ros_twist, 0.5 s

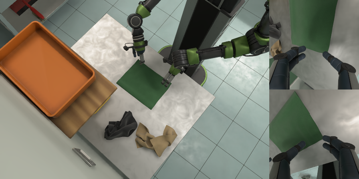R 299 -143 892, 19 15 -97, -46 -86 -22, 46, tips 0 -32 146, 12 31 147, -12 31 147. L 293 67 887, 47 0 -88, -88 -4 -47, 45, tips 0 32 146, 12 -30 147, -12 -31 147. Base. Camera 729 210 2141, -21 -19 -96, -66 75 0

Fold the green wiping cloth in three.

right_twist: {linear: {x: 0.032, y: 0.002, z: 0.009}, angular: {x: -0.19, y: -0.09, z: 0.70}}
right_gripper: {position: 0.046}
right_thumb: {thumb_x: 0.000, thumb_y: 0.000, thumb_z: 0.000}
right_index: {index_x: 0.000, index_y: 0.000, index_z: 0.000}
right_middle: {middle_x: 0.000, middle_y: 0.000, middle_z: 0.000}
left_twist: {linear: {x: 0.022, y: -0.003, z: 0.000}, angular: {x: -0.01, y: 0.10, z: -0.01}}
left_gripper: {position: 0.046}
left_thumb: {thumb_x: 0.000, thumb_y: 0.000, thumb_z: 0.000}
left_index: {index_x: 0.000, index_y: 0.000, index_z: 0.000}
left_middle: {middle_x: 0.000, middle_y: 0.000, middle_z: 0.000}
cmd_vel: {linear: {x: 0.000, y: 0.000}, angular: {z: 0.000}}
